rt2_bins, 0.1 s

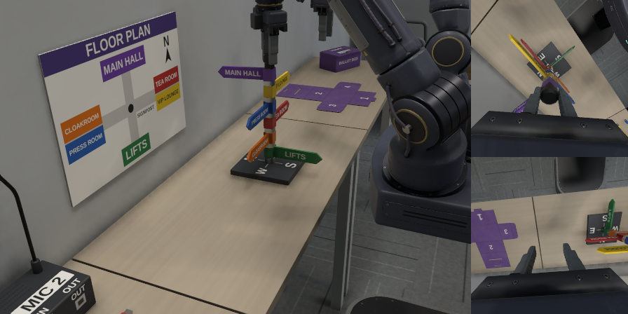R 411 -342 1067, 0 0 -100, 0 100 0, 52. L 472 -52 1065, 0 0 -100, -71 71 0, 33. Base. Camera 17 1063 1381, 41 -80 -44, -90 -44 -4

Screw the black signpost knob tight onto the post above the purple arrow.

0 128 128 128 128 128 128 134 128 128 128 128 128 87 255 128 128 128
